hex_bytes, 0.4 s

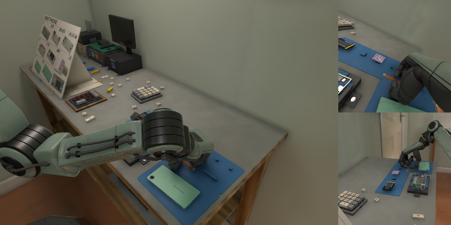R 33 463 433, -16 97 19, 77 0 64, 2, tips 22 41 128, 24 71 130, 8 52 83, -13 49 74. Camera 461, -1 56 83, 100 2 0

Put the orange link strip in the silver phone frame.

8008057C3801608801F9F800800800800800800801801818800807811
